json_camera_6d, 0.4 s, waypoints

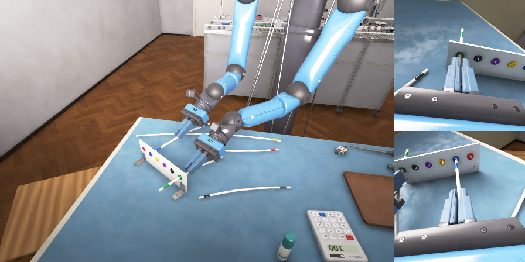R -67 12 877, -62 75 -24, -72 -42 56, 6. L -21 120 743, -66 68 -33, -72 -42 56, 6. Camera 1347, 0 -80 -60
{"right": {"position": [-0.067, 0.012, 0.877], "rotation": [-0.319, -0.515, -0.796, -0.718, -0.418, 0.557], "gripper": 0.006}, "left": {"position": [-0.021, 0.120, 0.743], "rotation": [-0.239, -0.603, -0.761, -0.717, -0.420, 0.557], "gripper": 0.006}}

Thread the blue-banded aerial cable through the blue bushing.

{"right": {"position": [-0.086, 0.025, 0.861], "rotation": [-0.314, -0.523, -0.793, -0.718, -0.416, 0.558], "gripper": 0.000}, "left": {"position": [-0.022, 0.120, 0.743], "rotation": [-0.240, -0.603, -0.761, -0.716, -0.419, 0.557], "gripper": 0.000}}
